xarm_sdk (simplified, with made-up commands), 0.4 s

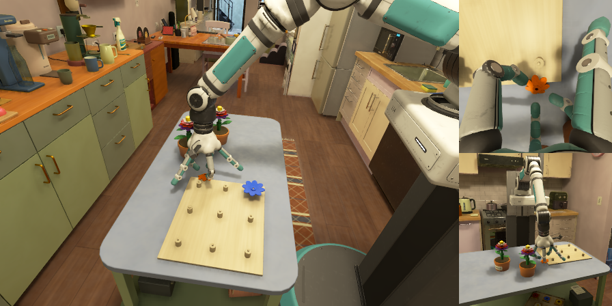R 648 38 29, -8 11 -99, 58 -80 -14, 48, tips 0 -32 133, 109 -36 133, 19 26 133, -19 26 134, -112 -36 130. Base. Camera 449 639 546, 17 -81 -57, -97 -24 6
arm.set_servo_cartesian([648.5, 38.2, 28.7, -172.1, 0.1, 35.9])
arm.set_gripper_position(260)
arm.move_thumb(0.0, -32.3, 133.3)
arm.move_index(108.7, -35.6, 132.9)
arm.move_middle(19.0, 26.0, 133.1)
arm.move_ring(-19.0, 26.0, 133.5)
arm.move_little(-111.6, -36.0, 130.5)
base.move(0.0, 0.0, 0.0)

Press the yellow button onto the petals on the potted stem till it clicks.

arm.set_servo_cartesian([648.7, 38.1, 26.4, -172.1, 0.1, 35.8])
arm.move_thumb(0.0, -32.2, 133.3)
arm.move_index(111.7, -36.7, 129.8)
arm.move_middle(18.8, 26.0, 133.3)
arm.move_ring(-19.0, 26.1, 133.5)
arm.move_little(-113.6, -36.7, 128.4)
